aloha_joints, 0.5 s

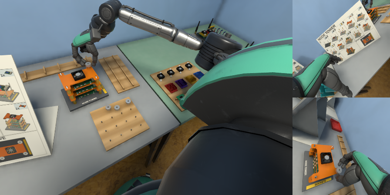R joints 62 59 -51 97 79 -61 -9, 566 -242 121, 2 1 -100, 78 62 2, 25, tips 15 27 124, 24 67 125, 6 67 125, -10 40 66, -21 39 59. L joints 59 116 -50 127 116 -48 -17, 383 372 213, 0 0 -100, -88 48 0, 96, tips 15 12 123, 21 -106 124, 4 -106 125, -13 -107 122, -28 -104 102. Torso joints 237. Base. Head -46 46. Camera 112 -58 483, 38 -50 -78, -71 -70 9
[1.030, 2.023, -0.878, 2.208, 2.016, -0.840, -0.304, 1.00, 0.015, 0.012, 0.123, 0.021, -0.106, 0.124, 0.004, -0.106, 0.125, -0.013, -0.107, 0.122, -0.028, -0.104, 0.102, 1.074, 1.035, -0.884, 1.697, 1.377, -1.072, -0.162, 0.26, 0.015, 0.027, 0.124, 0.024, 0.067, 0.125, 0.006, 0.067, 0.125, -0.010, 0.040, 0.066, -0.021, 0.039, 0.059, 0.237, 0.000, 0.000, 0.000, -0.799, 0.804]

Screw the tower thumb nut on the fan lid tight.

[1.029, 2.021, -0.879, 2.206, 2.016, -0.841, -0.305, 1.00, 0.015, 0.012, 0.123, 0.021, -0.106, 0.124, 0.004, -0.106, 0.125, -0.013, -0.107, 0.122, -0.028, -0.104, 0.102, 1.065, 1.037, -0.888, 1.705, 1.358, -1.061, -0.135, 0.00, 0.019, 0.064, 0.110, 0.021, 0.048, 0.119, 0.006, 0.048, 0.117, -0.010, 0.040, 0.062, -0.020, 0.039, 0.056, 0.237, 0.000, 0.000, 0.000, -0.799, 0.804]
